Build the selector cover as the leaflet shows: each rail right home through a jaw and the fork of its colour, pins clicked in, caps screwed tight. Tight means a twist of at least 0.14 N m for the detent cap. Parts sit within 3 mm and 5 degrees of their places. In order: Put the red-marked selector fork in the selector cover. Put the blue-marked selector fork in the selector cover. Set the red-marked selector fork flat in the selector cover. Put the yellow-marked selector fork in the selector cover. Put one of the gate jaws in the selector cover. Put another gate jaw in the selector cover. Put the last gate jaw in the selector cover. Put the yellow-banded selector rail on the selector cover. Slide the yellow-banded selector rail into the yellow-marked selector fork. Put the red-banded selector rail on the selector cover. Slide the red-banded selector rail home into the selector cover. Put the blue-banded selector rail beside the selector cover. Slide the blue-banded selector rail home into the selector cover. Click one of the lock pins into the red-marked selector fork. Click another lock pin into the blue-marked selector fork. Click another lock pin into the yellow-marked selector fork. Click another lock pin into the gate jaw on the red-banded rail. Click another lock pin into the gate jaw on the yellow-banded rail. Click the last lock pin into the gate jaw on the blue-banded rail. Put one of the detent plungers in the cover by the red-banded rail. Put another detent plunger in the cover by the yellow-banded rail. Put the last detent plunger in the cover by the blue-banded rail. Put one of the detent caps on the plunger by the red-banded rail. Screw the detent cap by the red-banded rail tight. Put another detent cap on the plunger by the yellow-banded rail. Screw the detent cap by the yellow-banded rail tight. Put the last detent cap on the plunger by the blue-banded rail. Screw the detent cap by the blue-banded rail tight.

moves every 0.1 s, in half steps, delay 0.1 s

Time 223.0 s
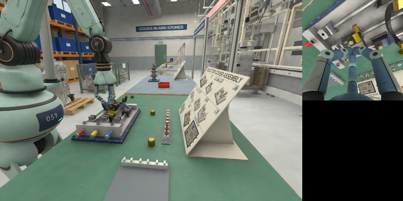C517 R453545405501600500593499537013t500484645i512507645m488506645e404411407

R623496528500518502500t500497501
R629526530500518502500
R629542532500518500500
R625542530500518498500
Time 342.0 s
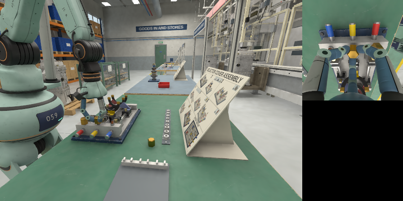C517 R447557380500600500426500568018t500484646i515509646m485509646e411417393

R498500504500552500500
R498500502500566500500
R500500502500586500500
R500500502500600500500
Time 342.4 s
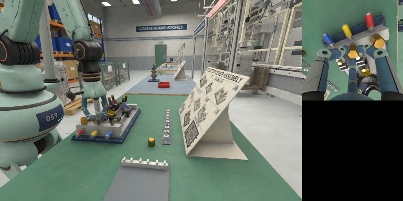C517 R447557380501600500467500594018t500484646i515509646m485509645e411417393

R500500502500604500500
R500498502500604500500
R502498502502606500500
R502498502502608500500
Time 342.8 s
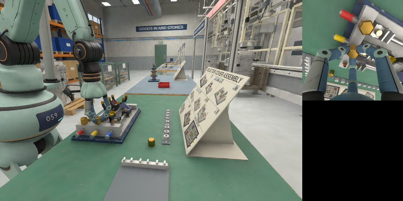C517 R447557380500600500543500590018t500484646i515508646m485509645e411417393

R502498502500606500500
R502498502500606500500
R502498502500606498500
R502498500500604498500
